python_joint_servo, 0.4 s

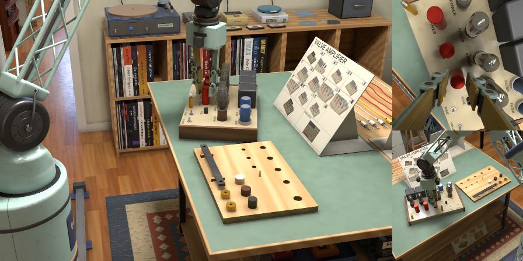R joints -33 32 106 0 42 -12, 641 401 114, 0 0 -100, 72 -70 0, 39. Torso joints 32. Camera 233 -1270 809, 19 87 -45, 98 -22 0
arm.servo_j([-0.583, 0.554, 1.848, -0.005, 0.738, -0.214])
arm.gripper.move(0.039)
torso.move(0.032)

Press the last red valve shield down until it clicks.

arm.servo_j([-0.583, 0.534, 1.833, -0.005, 0.774, -0.214])
